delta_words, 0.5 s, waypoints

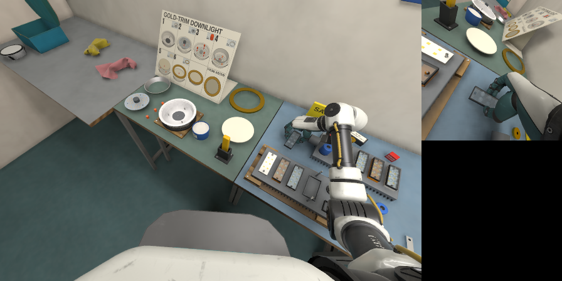R 354 617 425, -1 100 0, -74 -1 67, 29, tips 14 23 124, 24 67 126, 6 68 125, -10 40 58, -21 40 53. Base. Camera 645, 0 83 56, 100 0 0

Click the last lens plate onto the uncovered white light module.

R left 66 up 49 near 62 ccw 4 close 15t502511498i499494499m500496499r500501498l500501498 B500500500
